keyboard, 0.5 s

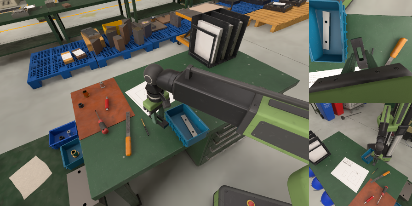R -28 567 425, 0 100 0, -73 0 -68, 32. Camera 678, -6 73 68, 100 8 0

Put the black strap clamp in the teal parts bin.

> d72 w20 e12 x32
